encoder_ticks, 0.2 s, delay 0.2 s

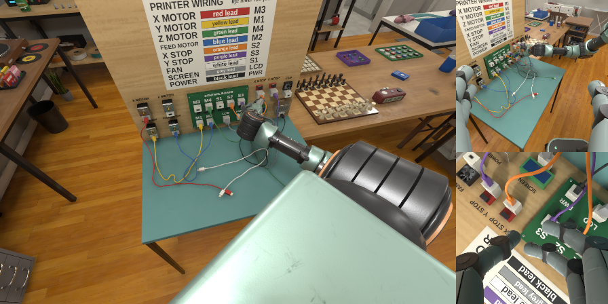R joints -8 43 112 -18 -71 -66, 514 -561 226, 58 -70 -42, 31 66 -68, 13, tips 0 -22 146, 12 20 147, -12 -2 139. L joints -15 146 117 45 66 147, 429 128 554, 0 -96 -29, -100 0 0, 126, tips 0 75 145, 12 -74 147, -12 -74 147. Torso joints 791. Base. Camera 107 -52 746, 45 -42 -78, -68 -73 0
1953,2540,3317,1848,1241,1292,13,0,-22,146,12,20,147,-12,-2,139,1880,3712,3376,2555,2798,3725,126,0,75,145,12,-74,147,-12,-74,147,791,0,0,2048

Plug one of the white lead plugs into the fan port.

1818,2733,3388,2227,1507,1337,14,0,-22,146,12,20,147,-12,-2,138,1879,3714,3375,2557,2798,3725,126,0,75,145,12,-74,147,-12,-74,147,791,0,0,2048
